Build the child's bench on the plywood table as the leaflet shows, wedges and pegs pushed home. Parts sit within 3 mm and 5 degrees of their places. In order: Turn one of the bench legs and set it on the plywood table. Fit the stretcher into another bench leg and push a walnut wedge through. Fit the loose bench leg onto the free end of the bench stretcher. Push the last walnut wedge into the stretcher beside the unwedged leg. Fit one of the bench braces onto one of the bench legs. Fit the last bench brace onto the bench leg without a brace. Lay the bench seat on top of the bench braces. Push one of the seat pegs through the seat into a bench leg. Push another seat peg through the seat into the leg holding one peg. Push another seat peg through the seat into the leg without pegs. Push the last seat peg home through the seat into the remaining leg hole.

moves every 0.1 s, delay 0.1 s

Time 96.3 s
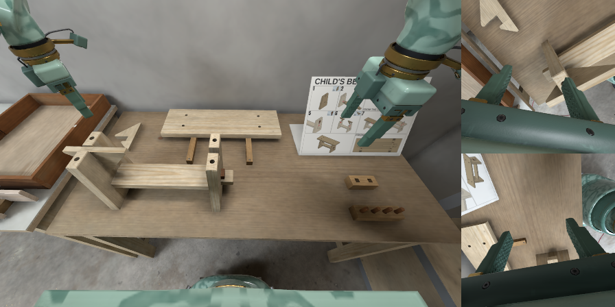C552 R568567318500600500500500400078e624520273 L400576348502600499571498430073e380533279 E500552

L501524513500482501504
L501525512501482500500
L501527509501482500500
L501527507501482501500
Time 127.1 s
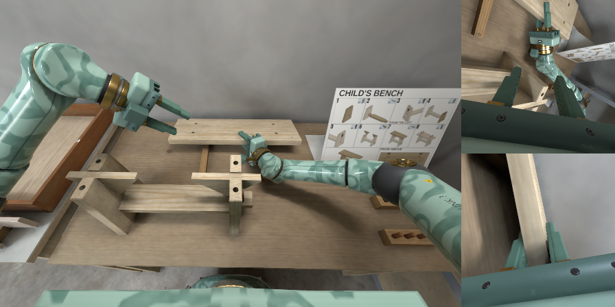C552 R509627370451519585500402521024e587577291 L470573328569570518568429518048e386569275 E500552

R500498499500500500490
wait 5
R500497499
hold
hold
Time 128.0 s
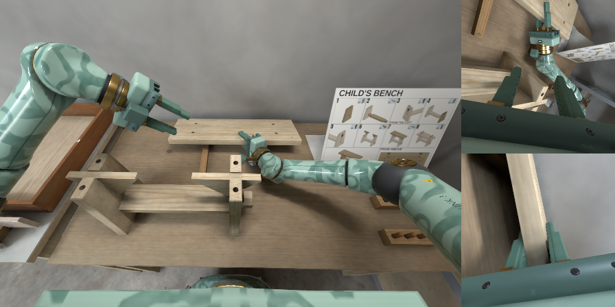C552 R509627370451519585500402522024e587577291 L470573328569570518568429518048e386569275 E500552

hold
R500494499 L500492501500501502491
R500489498 L499483504501502505483
R501480498 L498471508501503508500
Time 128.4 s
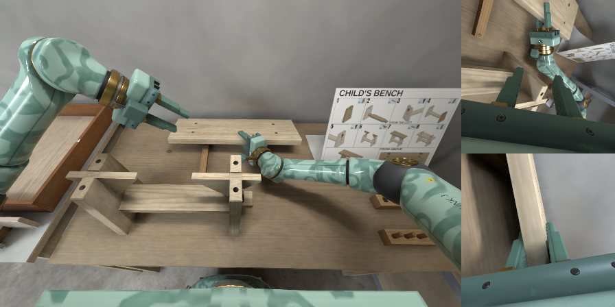C552 R509626370452522585499403524024e588575292 L470569330566573518571431517031e387566278 E500552

R500470499 L498462511501504510491
R501456500e513480505 L498456513501505512500
R501448498e516474505 L496454515501506513492
R502442498e517471504 L495453517501507513500
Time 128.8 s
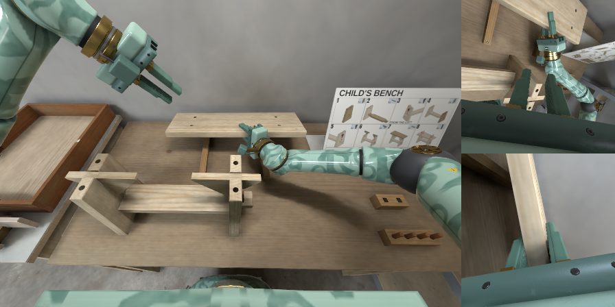C552 R510611369453523585498403525024e594565294 L469552336554583514583445510014e392546290 E500552

R502440498e516470502 L495454519502507512493
R504438499504499503500e515469501 L494456523501506512500
R506437498e516468499 L493458526501506513495
R510438498e517467496 L491462530501507513500
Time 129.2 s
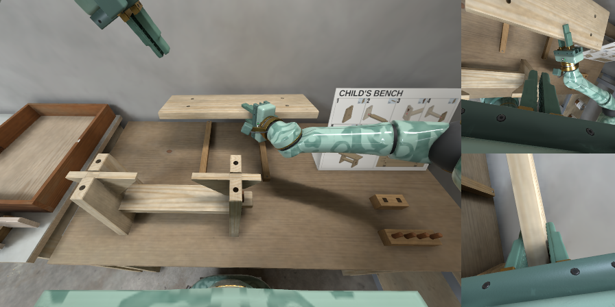C552 R512587369452523585498403525024e601549295 L466533347538592509592462500000e403522296 E500552

R513440497e517467493 L490469533500507512500
R516441497e520469488 L487484535500507512500
R521444496e521471484 L486501533500507513500
R529449496e525473478 L486520524500507513500
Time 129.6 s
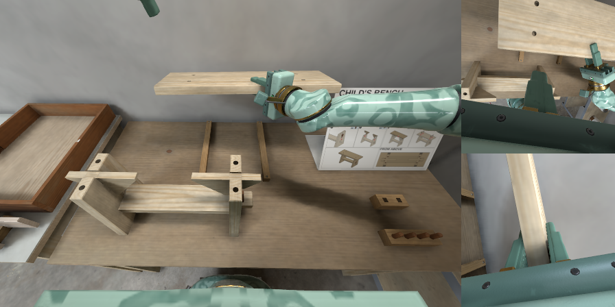C552 R519565368451523584498403525024e609533291 L461526362522597504597479490000e424504298 E500552

R536456495504500502500e526480474 L488535512499507513500
R540469494e527490471 L490543501499507512500
R541481494e527501470 L493543493499507511500
R533493496e520506477 L496532490499505508500
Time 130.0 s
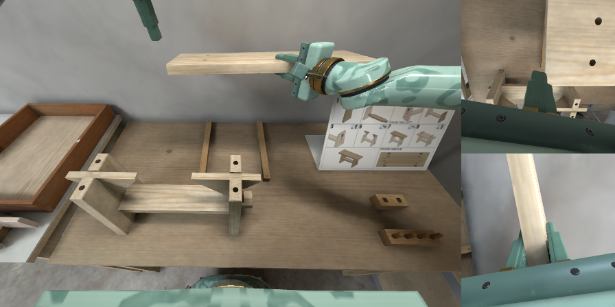C552 R535553365450522584498403524024e621526278 L457543364505600501598496479000e423510301 E500552

R523497497 L498521491499503505500
R511499498 L499510494
R503498499
L499499499500500500500
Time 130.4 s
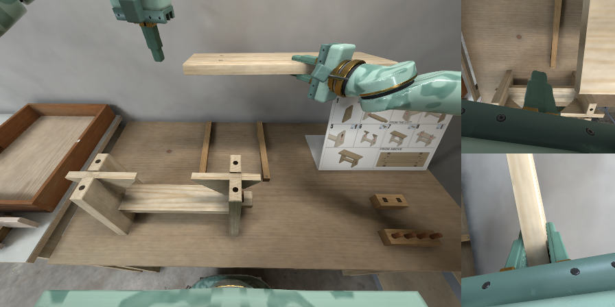C552 R541554365451522585498403524024e624527274 L456549362500600500597500477000e420513301 E500552

R500495499503500502500
R501495499504500502500
hold
L500499498
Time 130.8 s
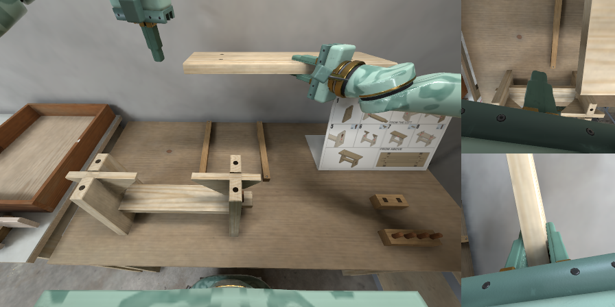C552 R541554365451520585499403522024e624528274 L456549362500600500597500477000e420513301 E500552

R499495498
R499495498503500502500 B499500500
B493500500
R500496498 B482499500
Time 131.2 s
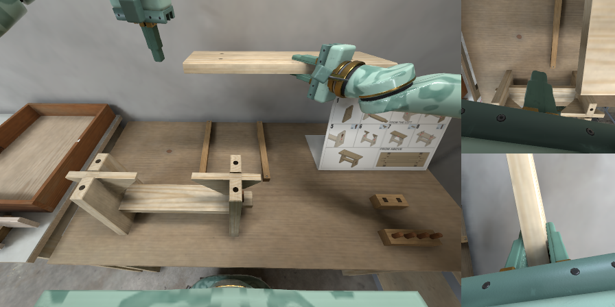C552 R541554365451519585500403522024e624528274 L456549362500600500597500477000e420513300 E500552

B469498500
B457497500
B448497500
B442496500
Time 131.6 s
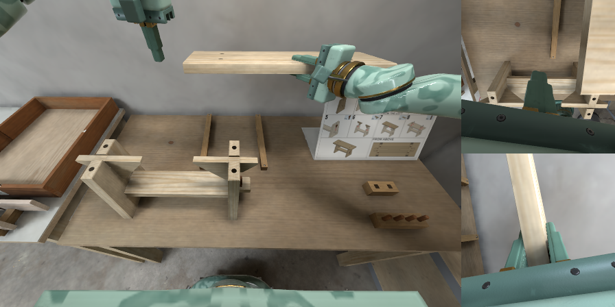C552 R541554365451519585500402522024e624528274 L456549362500600500597500477000e420513301 E500552

B439496499
B438496499
B440497500
B446497500
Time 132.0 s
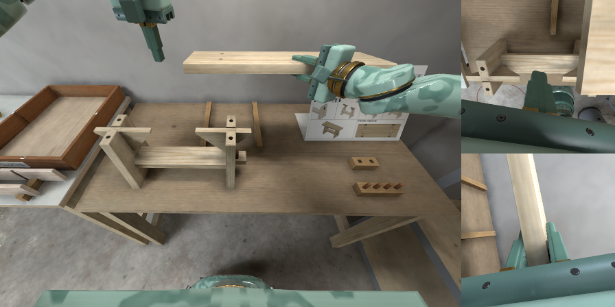C552 R541554365451519585500402522024e624528275 L456549362500600500597500477000e420513301 E500552

B454497500
B464498500
B476499500
B489499500
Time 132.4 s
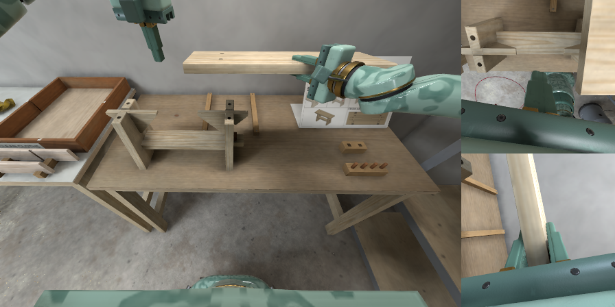C552 R541554365451519585500402522024e624528275 L456549362500600500597500477000e420513302 E500552

hold
hold
hold
hold
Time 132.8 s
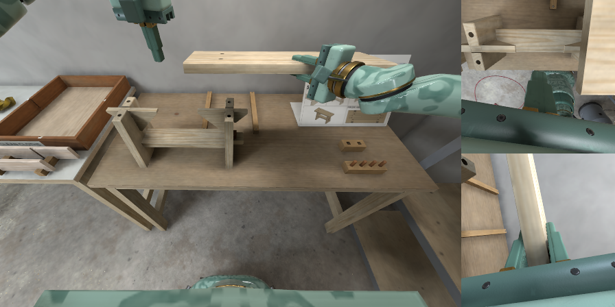C552 R541554365451520585500403522024e624528274 L456549362500600500597500477000e420513300 E500552

R492495501504500501500 L495499489
R484496509505500501500 L490503481
R471497517506499501500 L483510471
R461498522507499501500 L478515461
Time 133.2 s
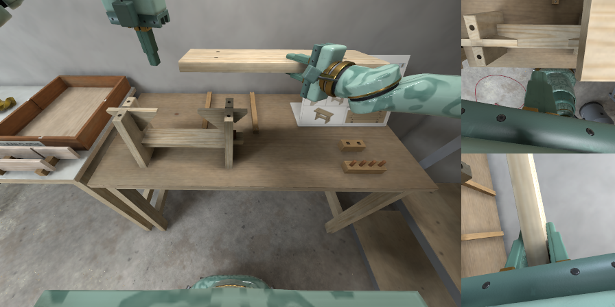C552 R534554370451516586500402518024e619530281 L452551354500600501597500477000e409515298 E500552

R455502525508500501500 L476519455
R454505526508500501500e459515535 L475523454
R454508526508499501500e457516531 L476526454
R456510526508499500500e456523526 L476526455
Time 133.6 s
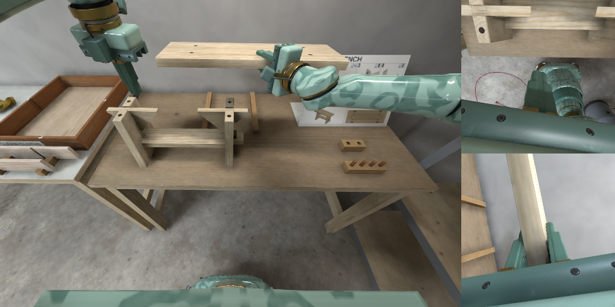C552 R514557382451508587500400509024e601536296 L442561335500600501597500477000e389524287 E500552

R459513524508500501500e456528521 L477527457
R463514522508500501500e457529516 L480528461
R472513515506500501500e467524509 L485523470
R483508509505501500500e478517504 L491516481
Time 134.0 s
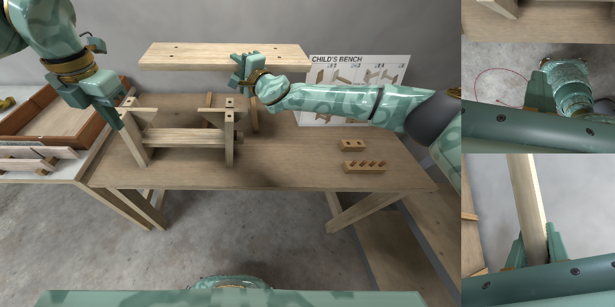C552 R498565392450501587500400501024e583547303 L433572320500600501597500477000e377532275 E500552

R493502503504501501500e490511501 L496508489
Re497506500
Re501504499
Re501503499
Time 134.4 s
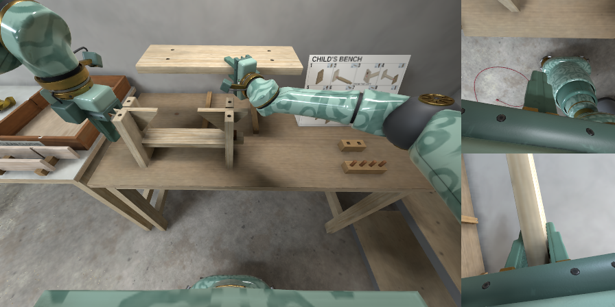C552 R496566394451500587500400500024e580548304 L432574318500600500597500477000e375534273 E500552

Re501504499
Re501504498
Re500504499
Re500504499
Re501504499 L502496501
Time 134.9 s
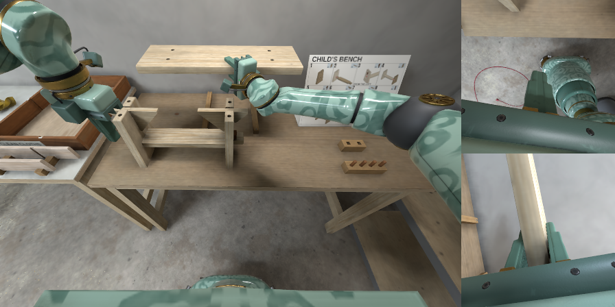C552 R496566394451500587500400500024e580548304 L432574318500600500597500477000e375534273 E500552

Re501504499 L505490507
Re500504499 L510482516
Re501504498 L516474526
Re500504499 L521470534
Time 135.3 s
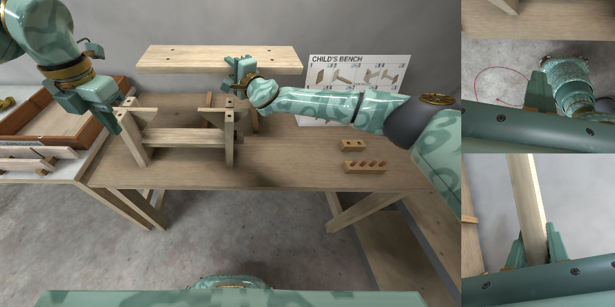C552 R496566394451500587500400500024e580548304 L435569323500600500597500477000e381529280 E500552

Re501504499 L523470538
Re501504499 L524470540
Re500504499 L524471540
Re501504498 L524474540
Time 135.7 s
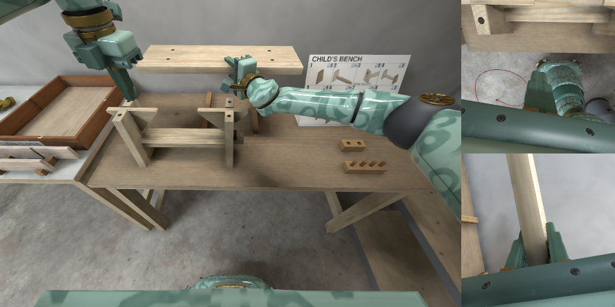C552 R496566394451500587500400500024e580548304 L445556341500600499597500477000e398519292 E500552

Re500504499 L524477541
Re501504499 L520483535
Re501504499 L515490526
Re501504499 L508495514
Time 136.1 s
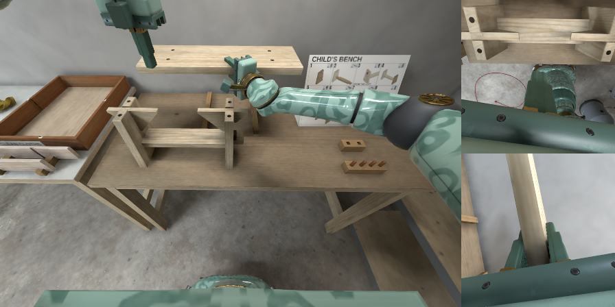C552 R496566394451500587500400500024e580548304 L455548357500600499597500477000e417513299 E500552

Re500504499
Re501504498
Re500504499
Re501504499
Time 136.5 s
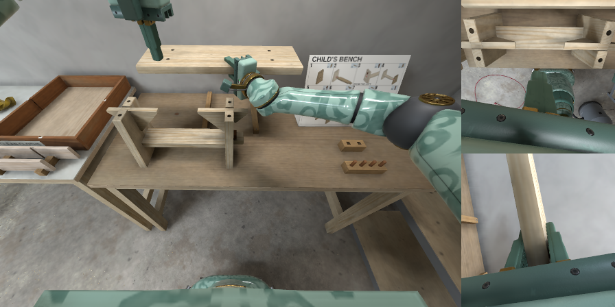C552 R496566394451500587500400500024e580549304 L456548360500600500597500477000e419512300 E500552

Re501504499
Re500504499
Re501504498 L500498498
Re500504499
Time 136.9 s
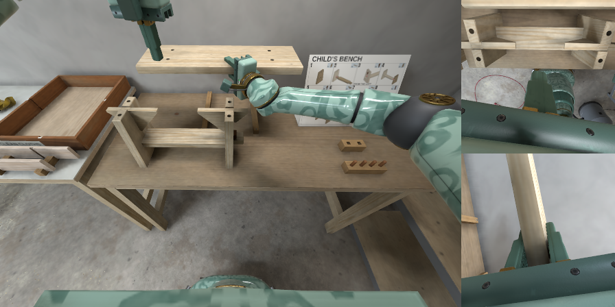C552 R496566394451500587500400500024e580548304 L456548360500600500597500477000e419512300 E500552

R499496497e501504499
R497495493e501504499
R494495486e503504498
R489494476e504505498
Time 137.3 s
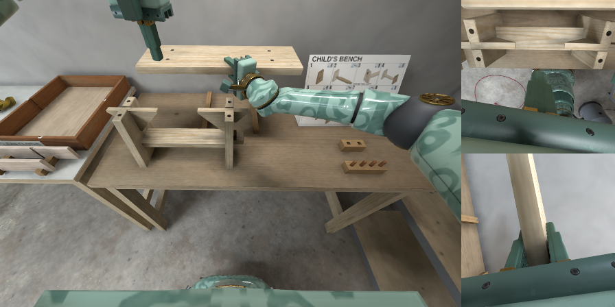C552 R495566392451500587500400500024e581548304 L456548360500600500597500477000e419512300 E500552

R483495469e501506499
R477495467e497507499
R473496466e492509500
R472497466e489511501
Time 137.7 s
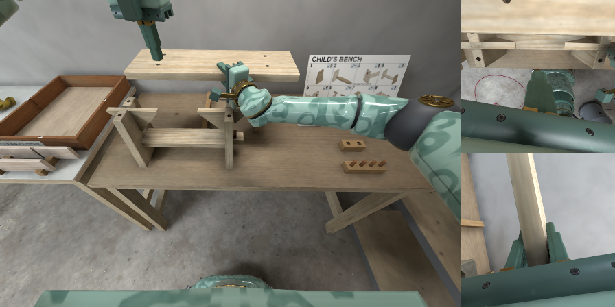C552 R488566380452500588500400500024e579550304 L456548360500600500597500477000e419513300 E500552

R471498467503499501500e485513501
R470499469e482514501
R470501469e480514500
R470505469e479516499
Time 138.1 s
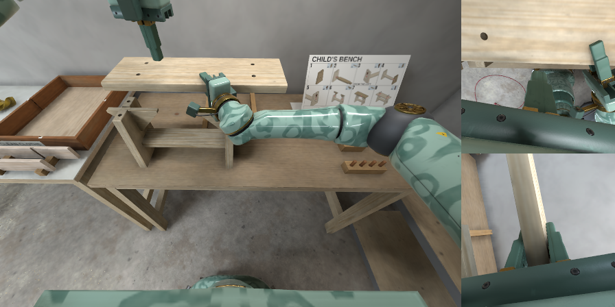C552 R476567366453500588499400500024e571555304 L456548360500600500597500477000e419512300 E500552

R472508471e478518497
R474513475
R479516480
R487515485
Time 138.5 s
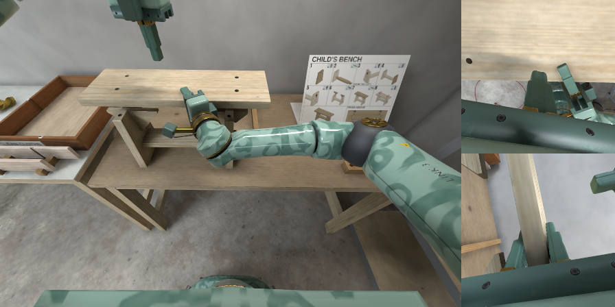C552 R464573355452499588500400499024e562564303 L456548360500600500597500477000e419513300 E500552

R494509491502500501500
R497503496
hold
hold
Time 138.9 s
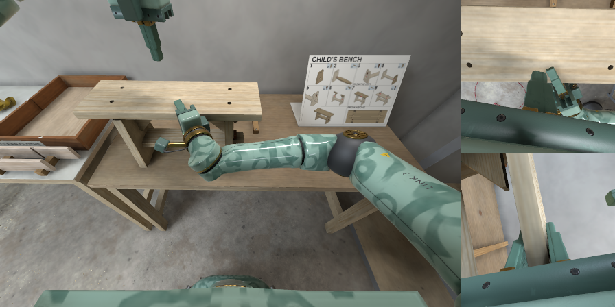C552 R461578352452500588500400500024e559567302 L456548360500600500597500477000e419513300 E500552

hold
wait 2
R501498499
R501501499
R501504498
